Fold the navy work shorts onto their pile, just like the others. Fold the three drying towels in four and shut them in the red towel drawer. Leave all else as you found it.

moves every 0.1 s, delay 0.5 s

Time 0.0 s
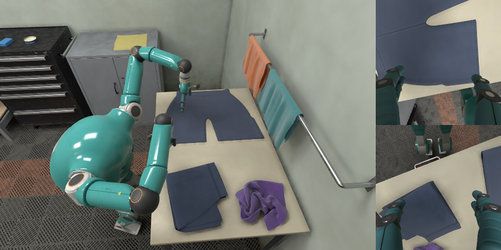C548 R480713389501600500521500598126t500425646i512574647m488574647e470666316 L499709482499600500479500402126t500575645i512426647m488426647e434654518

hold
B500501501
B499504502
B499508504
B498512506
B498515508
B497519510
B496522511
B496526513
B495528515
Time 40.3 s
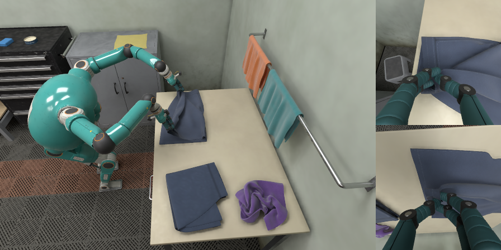C548 R479730449543590504492500600000t500496645i512507648m488499646e413684385 L491737542554584505509500400000t500500643i512496647m488484644e401686586

R509500506500499499500 L507500507500499499500 B491500497
R508500504 L506500505 B493500497
R506500503500499500500 L504500504500499500500 B495500498
R504500503 L503500502 B497500498
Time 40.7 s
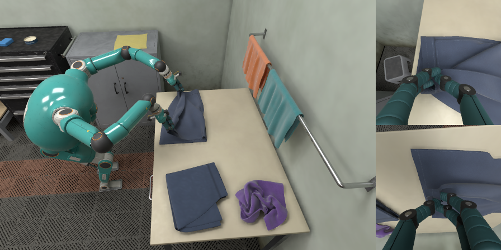C548 R479730449542591504492500600000t500496645i512507648m488499646e410685388 L491737542554584505508500400000t500500643i512496647m488485644e398687582

hold
hold
L500500500
hold
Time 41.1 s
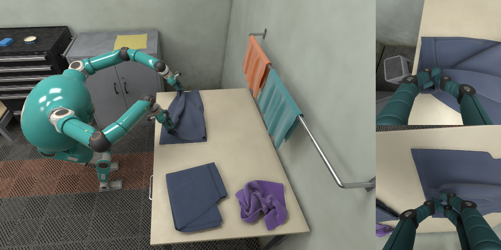C548 R479729449543590504492500600000t500496645i512507648m488499646e408686389 L491737542554584505509500400000t500500643i512496647m488485644e396688579

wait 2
R500500500
R499500500500500499500 L500500500500500499500
R497502499500500496500 L499501500500500497500
R494503498501500493500 L497502500501500494500
R491505498501500489500 L496502500501500492500
R488506498501500487500 L495503500501500490500
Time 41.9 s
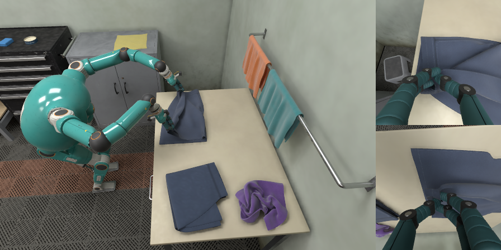C548 R479730449543590504492500600000t500496645i512507648m488499646e408686389 L491737542554584505509500400000t500500643i512496647m488484644e396688579

R488507498501500487500 L494504499501500489500
R489508498501500486500 L494505500501500489500
R489508498501500486500 L495505500501500489500
R489508498501500486500 L496505499501500489500
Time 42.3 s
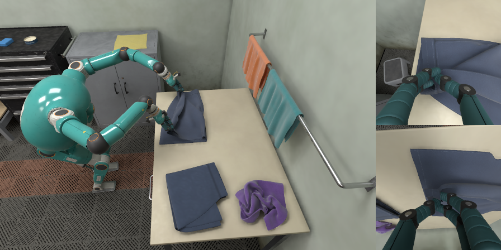C548 R476731448554584504492500600000t500496645i512507648m488499646e405686384 L490737542562578505509500400000t500500643i512496647m488484644e394688583

R490509498501500486500 L496505500501500489500i500512493
R490510498501500486500 L495506500501500489500
R490509498501500486500 L495505500501500490500
R491509498501500487500 L496505500501500490500
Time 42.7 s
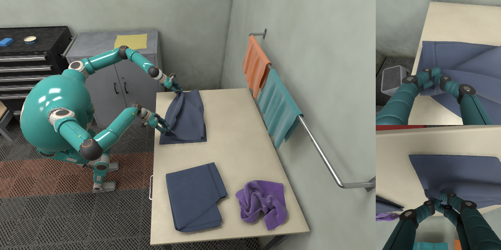C548 R473734448568573505492500600000t500496645i512507648m488499646e399688378 L488739542572569506508500400000t500498643i512504644m488484644e391690589

R491511497501500486500 L496506500501500490500
R492511497501500486500 L496507500500500490500
R493510498501500487500 L496506500501500490500
R494508499501500489500 L497504500501499492500e499508502
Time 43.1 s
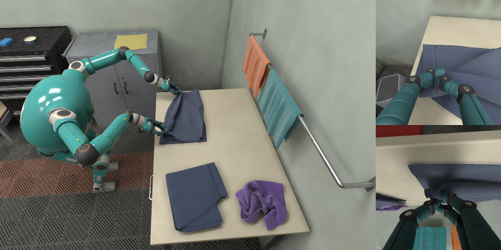C548 R468737447583555507492500600000t500496645i512507648m488499646e396691374 L486741541583555507508500400000t500498643i512504644m488484644e390693593

R495507500501500492500 L497504500500499494500e500500500
R497505499501500494500 L498503500500500495500e501494498
R498503499 Le500497500
L500500500
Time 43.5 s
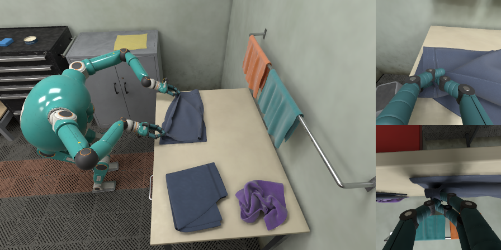C548 R465741446592538507492500600000t500497645i512507648m488499646e395697372 L484743541590542507508500400000t500498643i512504644m488484644e389699595

hold
hold
hold
hold
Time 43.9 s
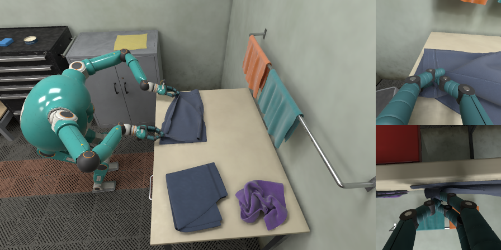C548 R464743446595531508492499600000t500497645i512507648m488499646e395701372 L483744541593537507508500400000t500498643i512504644m488484644e389698595

R505495500e501494501 L503497500
R511488501499500501500 L506494500500500501500
R516481501499500502500 L508490500
R519478502500500502500 L510488501500500501500
R522476502500500502500 L511487500500500501500
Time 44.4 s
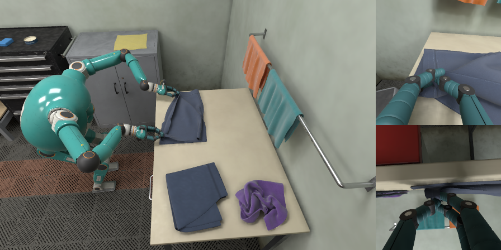C548 R464743446595531508492500600000t500497645i512507648m488499646e395701372 L483744541592537508508500400000t500498643i512504644m488484644e389699595

R522476503500500502500 L511487500500500501500
R522476503500499502500 L512487500500500501500
R522475502500499502500 L512487500
R522476501500500503500 L512487501500500501500
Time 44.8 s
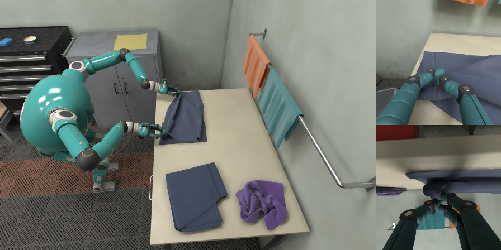C548 R471735446594533507492500600000t500497645i512507648m488499646e395696373 L487739541592539508508500400000t500498643i512504644m488484644e389696594

R522476502 L512487501500500501500
R522475502500500502500 L512487501500500501500
R522475502500500502500e507490509 L511488501500500502500
R522475502499500502500 L512487501
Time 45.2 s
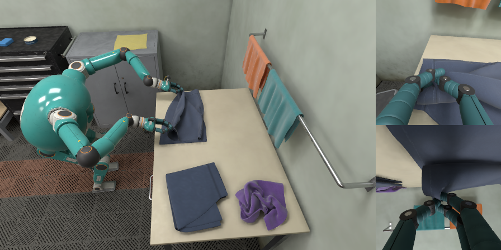C548 R480726447593536508491500600000t500497645i512507648m488499646e397693375 L492735541591540508509500400000t500498643i512504644m488484644e391694591

R521475502499500502500 L512488501500500502500
R521475502500500502500 L512489501
R522475501500500502500 L512487500499501501500
R522475502500500502500 L512487501499500501500
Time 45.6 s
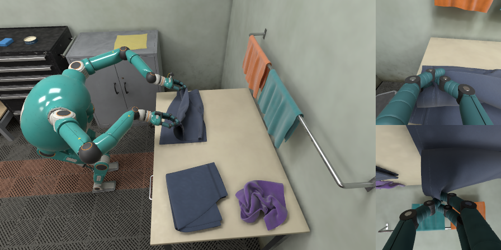C548 R489715448592539508492500600000t500497645i512507648m488499646e400689378 L497730542591542508509500400000t500498643i512504644m488484644e392691589

R523476502500500502500e505496508 L513488501500500502500e504491489
R523478502500500502500e510492516 L513489500
R524479502499500502500 L513488501500500501500
R525479502499500502500 L514488501500500502500
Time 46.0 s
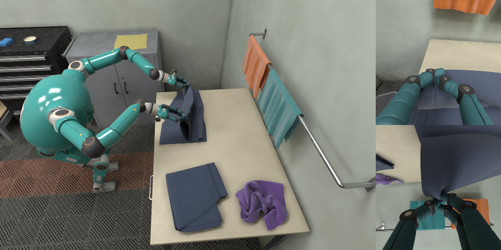C548 R499705449590543507492500600000t500497645i512507648m488499646e404686383 L502724542590544507508500400000t500498643i512504644m488484644e393688585

R526482502500500502500 L514489501
R527483502500500502500 L515490501499500502500
R528486502 L515490501
R527487502500500501500 L515491500500500501500
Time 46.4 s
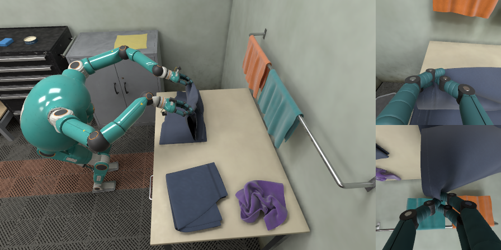C548 R509695450589546508491500600000t500497645i512507648m488499646e408683390 L508719542589546508508500400000t500498643i512504644m488484644e395685580

R524490501 L514493501500500501500
R519492501500501501500 L511494501500500501500
R514494501 L507495501500500501500
R507496501 L504497500
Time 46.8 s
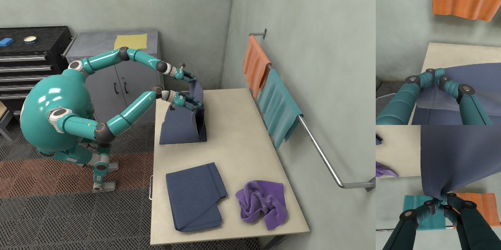C548 R520688450587549508491500600000t500497645i512507648m488499646e414681401 L515715543587548507508499400000t500498642i512504644m488483644e397685574

hold
R500500500
hold
hold
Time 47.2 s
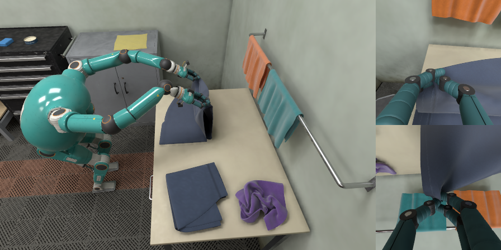C548 R529685451586550507492500600000t500497645i512507648m488499646e417680411 L519712543586550507508500400000t500498642i512504644m488483644e399685567

hold
hold
hold
hold
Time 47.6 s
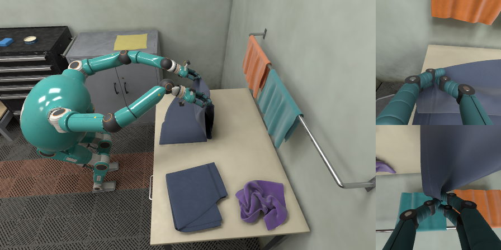C548 R529685451586550507492500600000t500497645i512507648m488499646e418680412 L520712543586550507508500400000t500498642i512504644m488483644e399686566

hold
hold
hold
hold
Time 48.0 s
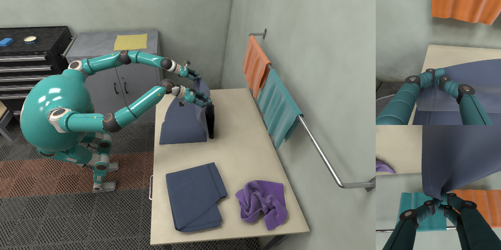C548 R529685451586550507492500600000t500497645i512507648m488499646e418680412 L520712543586550507508500400000t500498642i512504644m488483644e399686566

hold
hold
hold
hold
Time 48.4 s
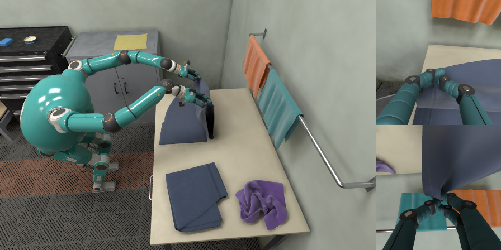C548 R529685451586550507492500600000t500497645i512507648m488499646e418680412 L520712543586550507508500400000t500498642i512504644m488483644e399686566

hold
hold
hold
hold
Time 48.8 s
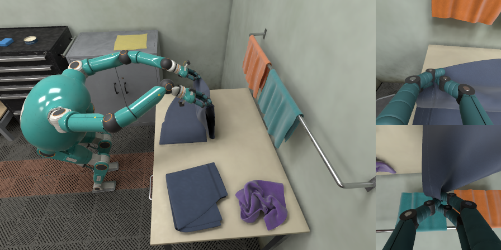C548 R529685451586550507492500600000t500497645i512507648m488499646e418680412 L520712543586550507508500400000t500498642i512504644m488483644e399686566

hold
hold
hold
hold
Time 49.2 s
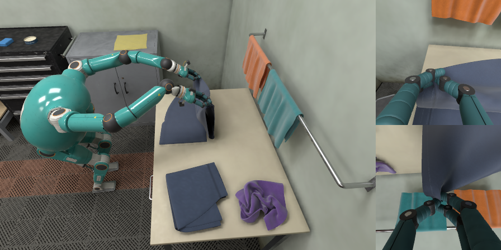C548 R529685451586550507492500600000t500497645i512507648m488499646e418680412 L520712543586550507508500400000t500498642i512504644m488483644e399686566

hold
hold
hold
hold
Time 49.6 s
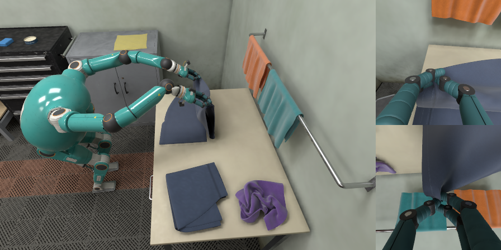C548 R529685451586550507492500600000t500497645i512507648m488499646e418680412 L520712543586550507508500400000t500498642i512504644m488483644e399686566

hold
hold
hold
hold
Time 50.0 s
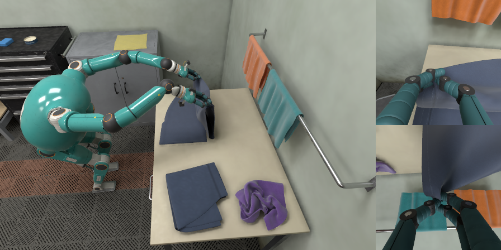C548 R529685451586550507492500600000t500497645i512507648m488499646e418680412 L520712543586550507508500400000t500498642i512504644m488483644e399686566

hold
hold
R496503499 L497503500
R491507499 L495506500
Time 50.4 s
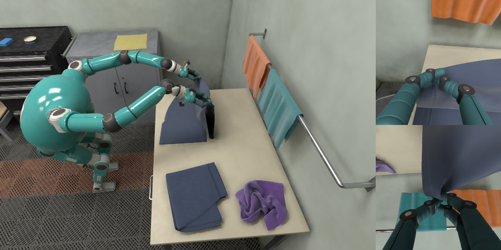C548 R529685451586550507492500600000t500497645i512507648m488499646e418680412 L520712543586550507508500400000t500498642i512504644m488483644e399686566

R486512498 L492509499500500499500
R483515498e492503478 L491510499
R482516498e492503479 L490510499500500499500
R482516499e492503481 L490510499
R482517498 L490510499500500499500
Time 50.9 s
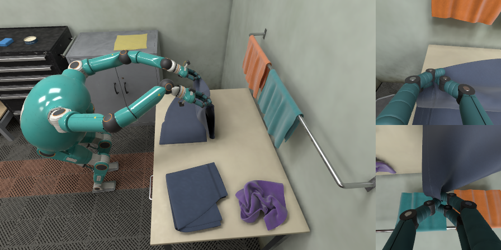C548 R528685451586550507492500600000t500497645i512507648m488499646e417681409 L519713543586550507508500400000t500498642i512504644m488483644e399686568

R483517498 L491509500
R483517499 L491509499
R483517499 L491509500
R483518498500500500500 L491508499500500499500
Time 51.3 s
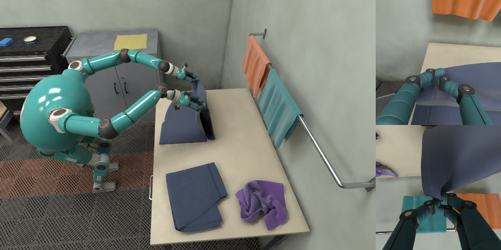C548 R520692450587550507492500600000t500497645i512507648m488499646e414682400 L515718543587548507508500400000t500498642i512504644m488483644e398686573

R484518498 L492508499
R484518499 L492508499
R484517499500500500500 L492508500501500499500
R483517499 L491508500e497499507
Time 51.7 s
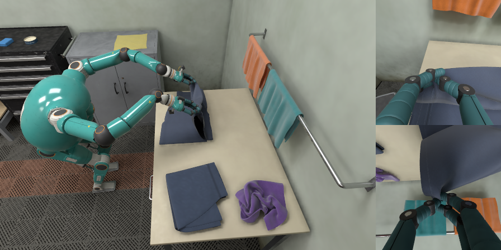C548 R514699450587550507492500600000t500497645i512507648m488499646e411684393 L511721542587548507508500400000t500498642i512504644m488483644e396687578

R483518498 L492509500
R483518499 L492508499
R484518498500500500500 L492510499500500500500
R484517499 L492508499500500499500
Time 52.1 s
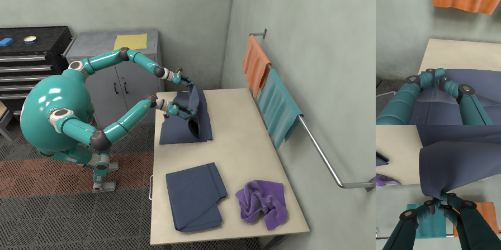C548 R507707449587549507492500600000t500497645i512507648m488499646e408687388 L508725542588547507508500400000t500498642i512504644m488483644e395688581

R484518498 L492508499
R483518499 L492509500500500499500
R483517499500500499500 L492509500500500499500
R484517499 L492509499500500499500
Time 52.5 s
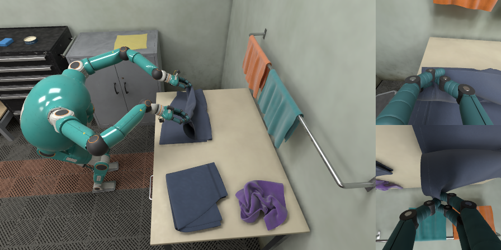C548 R499714449587549507492500600000t500497645i512507648m488499646e405689384 L504729542588546507508500400000t500498642i512504644m488483644e394689583

R484518499 L492509499500500499500
R483518498 L492510500500500499500
R483517498 L493509500500500499500
R484517499 L493509499500500499500
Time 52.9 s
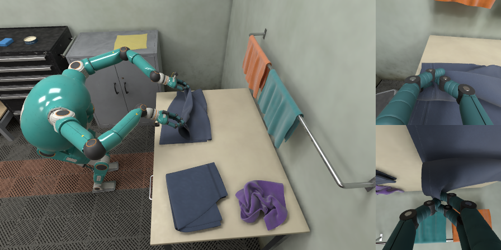C548 R491723448587548507492500600000t500497645i512507648m488499646e402691380 L500733542589545507508500400000t500498642i512504644m488483644e393691586

R484518499e496501496 L492510499500500499500
R484518499 L492510499500500499500
R484517499500500499500 L493509500
R485516498 L493509500500500499500
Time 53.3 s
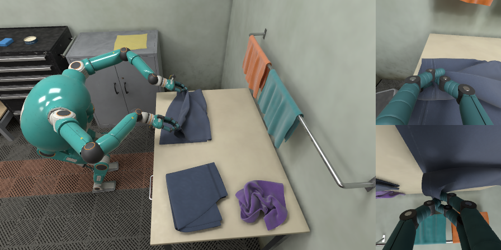C548 R484730447588548507492500600000t500497645i512507648m488499646e400693377 L497737541590543507508500400000t500498642i512504644m488483644e392693588

R486514498 L494508500500500499500
R489511499 L496506500
R492508500 L497504500
R496505500 L498503500
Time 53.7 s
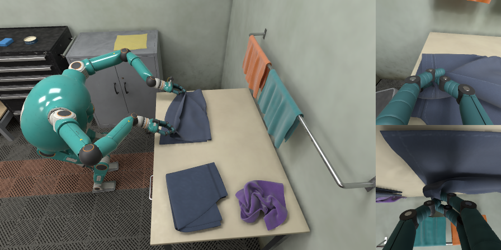C548 R477738447588547507492500600000t500497645i512507648m488499646e398694376 L493740541590542507508500400000t500498642i512504644m488483644e392696590

hold
hold
hold
hold
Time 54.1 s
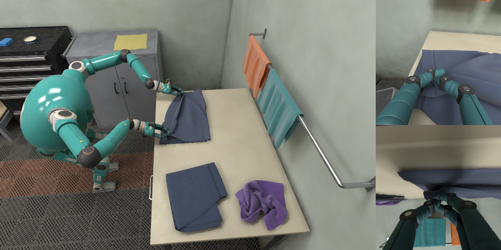C548 R473742447588547507492500600000t500497645i512507648m488499646e397696374 L491743541591541507508500400000t500498642i512504644m488484644e391697591

hold
R498500500
R496500499500500499500 L499500500
R494501499500500498500 L498500500
R494501498 L497501500e500498500
R493501498500500499500 L497501500e500498500
R493501499500500499500 L497500500e500499500
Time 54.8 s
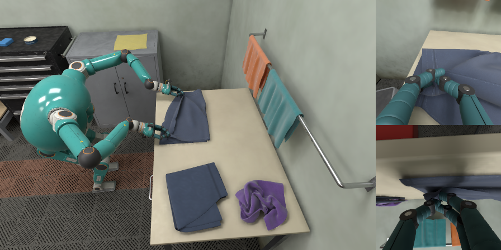C548 R472743447588547507492500600000t500497645i512507648m488499646e397696374 L491744541591541507508500400000t500498642i512504644m488484644e391698591

R495501499500500499500 Le500499500
R497500499500500499500 L499501501
R498500499
L500500500
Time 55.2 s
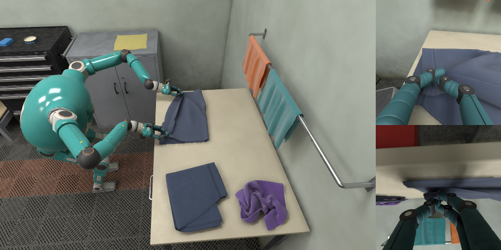C548 R470743446589545508492500600000t500497645i512507648m488499646e396696373 L490744541591541507508500400000t500498642i512504644m488484644e391697591

hold
hold
hold
R500500499t500521487m500486492 L499500501t500484490i500511494
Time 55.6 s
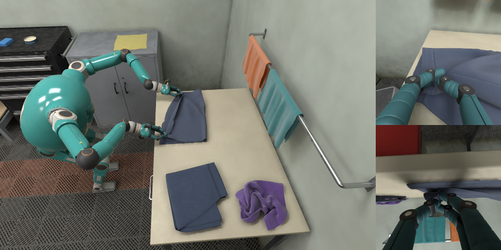C548 R468743446590544508491500600000t500497645i512507648m488499646e395696373 L489744541591541507508500400000t500498643i512504644m488484644e391697591

R500500498t500509494i500490494m500498497 L499500502t500497497i500499499m500504499
R499500496t500483500i500514499m500515501 L499500503t500521503i500480503m500489502
R499500496t500470501i500524499m500536501 L499500504t500534503i500459503m500479502
R499500497t500463501i500532499 L499499503t500541504m500478502
R500499498t500476500i500523499m500524500 L499499502t500530502m500486501
R500499498i500512499m500512499 L499500502500500499500i500487500m500494500
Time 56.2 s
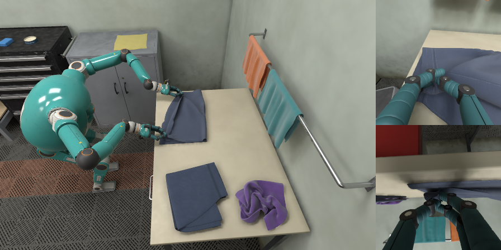C548 R468743446590544508492500600000t500496644i512508648m488502646e395696373 L489744541591541507508500400000t500499642i512503644m488483644e391697592

R500500497t500497500 L499500502
R499500497i500501500m500503500 L499500503
R499500497 L499499503
R500500498 L499500502
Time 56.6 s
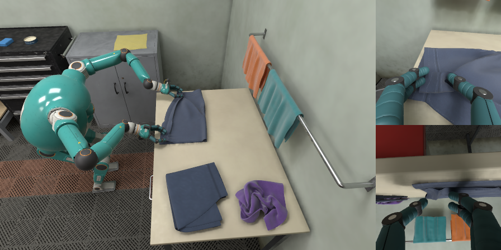C548 R468743444589544507492500600055t500463646i512536647m488533647e394696372 L489744542591541507508500400053t500536646i512467647m488463647e390697593

R500500498 L499500502
R500499497 L499500502
R500499497 L499500503
R500500497
